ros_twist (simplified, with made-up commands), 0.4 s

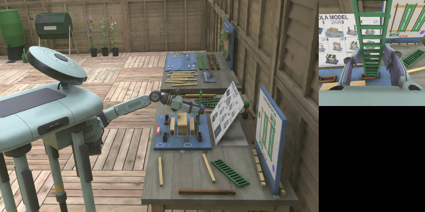R 872 -133 215, 57 -77 -30, -80 -59 0, 59. Base. Camera -473 -1182 962, 65 65 -39, 69 -72 -4

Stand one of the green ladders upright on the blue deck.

twist: {linear: {x: 0.032, y: 0.017, z: -0.077}, angular: {x: -0.12, y: -0.09, z: 0.14}}
gripper: {position: 0.049}
cmd_vel: {linear: {x: 0.000, y: 0.000}, angular: {z: 0.000}}
